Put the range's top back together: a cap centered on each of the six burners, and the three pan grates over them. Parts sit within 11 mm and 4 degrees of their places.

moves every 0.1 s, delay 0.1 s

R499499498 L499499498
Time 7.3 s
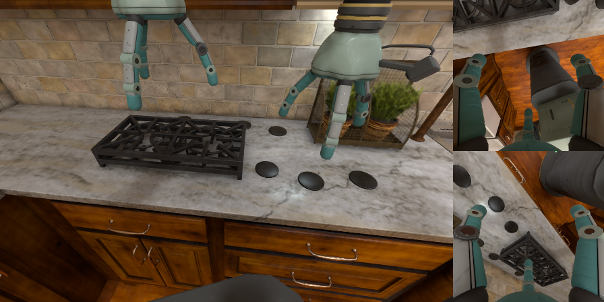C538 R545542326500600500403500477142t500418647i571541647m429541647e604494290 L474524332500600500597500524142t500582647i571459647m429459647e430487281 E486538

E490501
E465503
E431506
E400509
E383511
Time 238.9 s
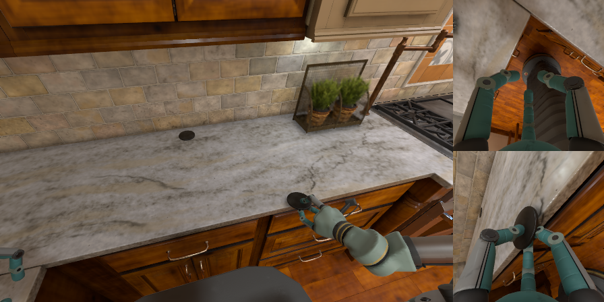C541 R568638341472550582516586453002t500485645i504502646m494502645e637564275 L390609275500600500528500596035t500526647i522488647m478487647e355549214 E486541

R501461505
R496460516
R488462530499500500500
R480464543
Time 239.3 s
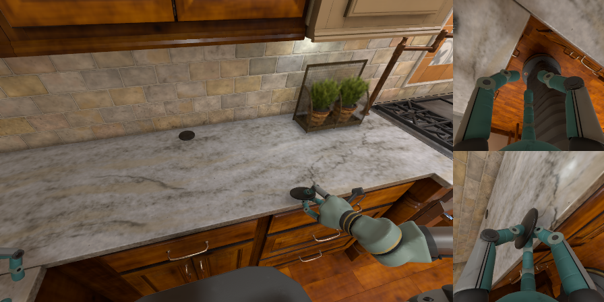C541 R567626344472550582516586452001t500484645i504502645m494502645e638558274 L390609275500600500528500596035t500526647i522488647m478487647e355549214 E486541

R476466552498500500500
R478470551
R482475544499500499500e487513528
R488482529
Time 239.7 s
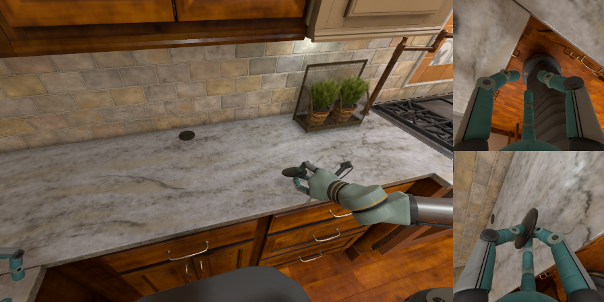C541 R560616360472552581517585450001t500484646i504502645m494502645e635564282 L390609275500600500528500596035t500526647i522488647m478487647e355549214 E486541

R494488515
R498494504500500500500
hold
R500499499
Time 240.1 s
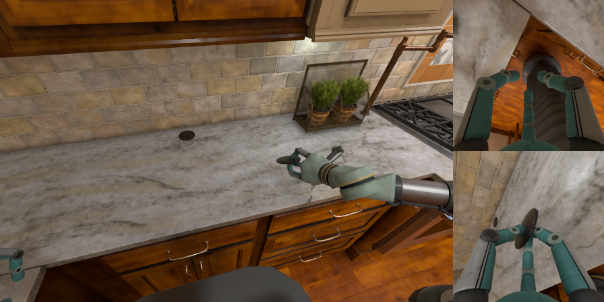C541 R558613366473553580517585450001t500484646i504502645m494502645e634564285 L390609274500600500528500596035t500526647i522488647m478487647e355549213 E486541

hold
hold
B497500500
B493500500
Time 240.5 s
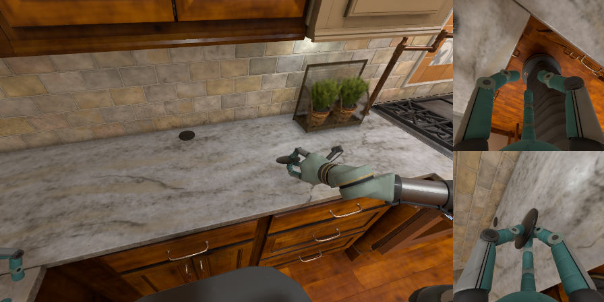C541 R558613366473553580517585450001t500484646i504502645m494502645e633564285 L390609274500600500528500596035t500526647i522488647m478487647e355549213 E486541

B493500500
hold
hold
hold
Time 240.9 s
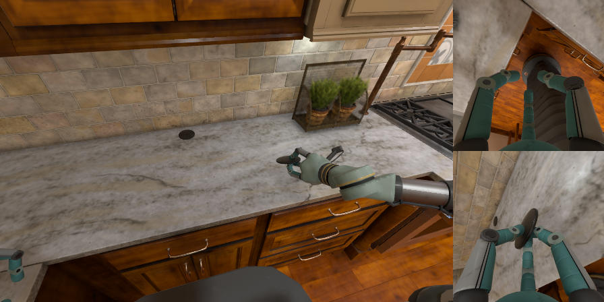C541 R558613366473553580517585450001t500484646i504502645m494502645e633564286 L390609275500600500528500596035t500526647i522488647m478487647e355549214 E486541

hold
hold
hold
hold
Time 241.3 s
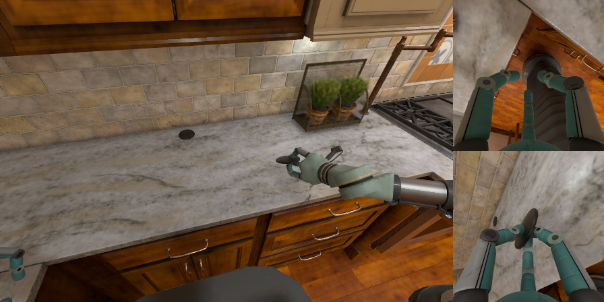C541 R558613366473553580517585450001t500484646i504502645m494502645e634564284 L390609274500600499528501596035t500526647i522488647m478487647e355549213 E486541

hold
hold
hold
hold
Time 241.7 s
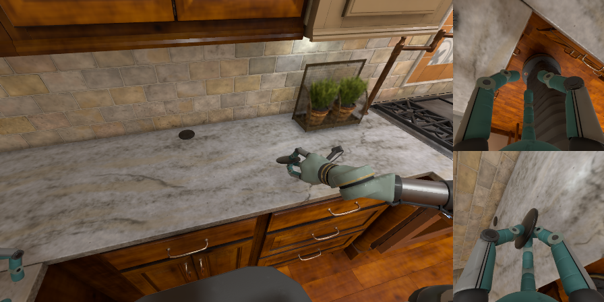C541 R558613366473553580517585450001t500484646i504502645m494502645e633564285 L390609275500600500528500596035t500526647i522488647m478487647e355549214 E486541

hold
hold
B500499500
B500497500
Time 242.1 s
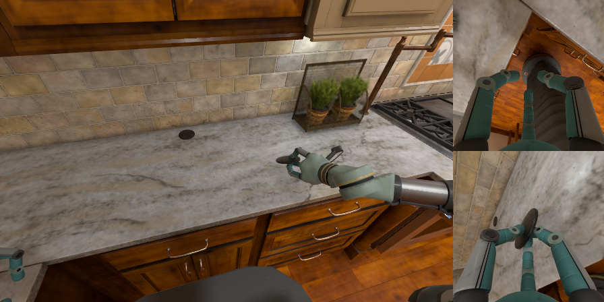C541 R558613366472553580517585450001t500484646i504502645m494502645e633564285 L390609274500600500528500596035t500526647i522488647m478487647e355549213 E486541

B500493500
B500489500
B500485500
B500481500
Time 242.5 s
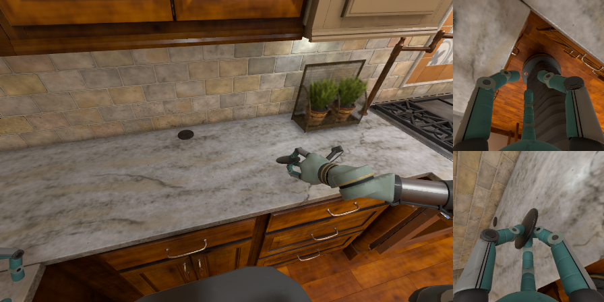C541 R558613366473553580517585450001t500484646i504502645m494502645e635564285 L390610274500600500528500596035t500526647i522488647m478487647e357549214 E486541

B500478500
B500475500
B500471500
B500467500
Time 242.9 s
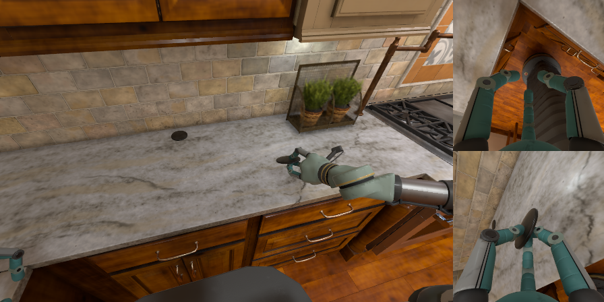C541 R558613366473553580517585450001t500484646i504502645m494502645e635564285 L390609274500600500528500596035t500526647i522488647m478487647e357549214 E486541

B500464500
B500461500
B499458500
B499455500
